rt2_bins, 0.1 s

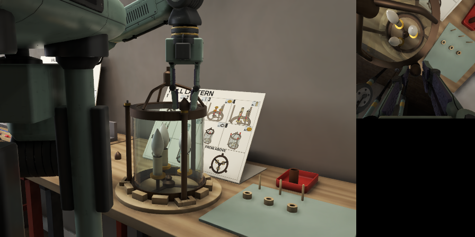R 391 -268 271, 0 0 -100, -1 -100 0, 31. Base. Camera -378 -348 367, 98 12 -18, 12 -99 0

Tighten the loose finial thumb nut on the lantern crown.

0 128 128 128 128 128 128 189 128 128 128
